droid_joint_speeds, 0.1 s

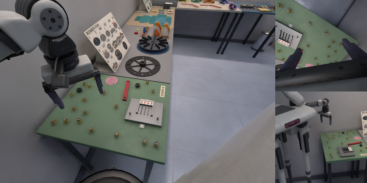R joints -66 111 58 125 54 102 111, 555 -25 278, 0 0 -100, 0 100 0, 110. Torso joints 580. Base. Camera 239 -40 573, 60 -35 -72, -51 -86 0

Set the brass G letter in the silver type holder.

[-0.02, 0.00, -0.02, 0.01, -0.01, 0.00, 0.00, 0.00, 0.000, 0.083, 0.131, -0.22]
